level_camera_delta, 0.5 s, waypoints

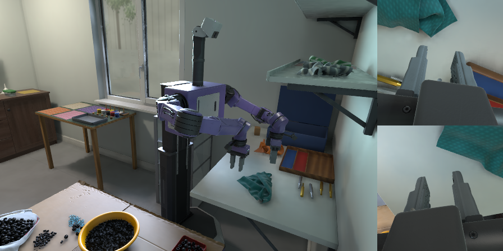R 246 560 995, 0 100 1, 82 1 -58, 33. L 454 559 1079, -1 100 -5, 29 5 96, 34. Base. Camera 651, 1 33 94, 100 -2 0

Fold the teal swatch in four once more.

R500501493500470499500 L500500500 B500500500
